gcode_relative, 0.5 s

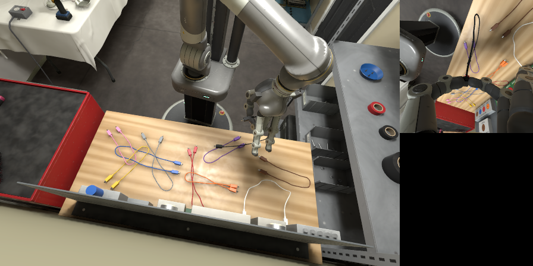R 356 294 1082, 2 -23 -97, 87 49 -10, 6, tips 0 -16 157, 30 117 164, 0 13 160, -30 126 155. Base. Camera 759 216 1666, -45 -11 -89, -30 95 3

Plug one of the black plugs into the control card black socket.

G91 G1 X-7.8 Y93.8 Z-63.4 A-2.3 B0.9 C26.4 S0.0
